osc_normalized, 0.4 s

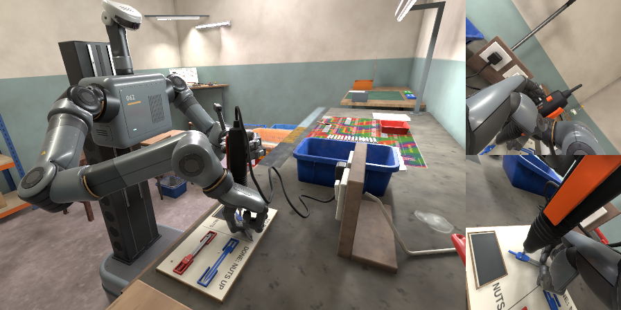R 644 -266 13, -1 -1 -100, 84 54 -2, 0, tips 16 34 108, 24 53 109, 6 45 63, -13 39 58. L 601 -219 188, 14 -99 6, -99 -14 0, 37, tips 16 -23 123, 26 -77 125, 6 -77 125, -13 -37 59. Base. Camera 816 -664 370, -42 83 -37, 90 43 -5

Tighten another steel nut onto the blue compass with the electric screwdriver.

[0.000, 0.000, 0.000, 0.000, 0.000, 0.000, 1.00, 0.000, 0.000, 0.000, 0.000, 0.000, 0.000, 0.000, 0.000, 0.000, 0.000, 0.000, 0.000, 0.000, 0.000, 0.000, 0.000, 0.000, 0.000, 0.53, 0.000, 0.000, 0.000, 0.000, 0.000, 0.000, 0.000, 0.000, 0.000, 0.000, 0.000, 0.000, 0.000, 0.000, 0.000]
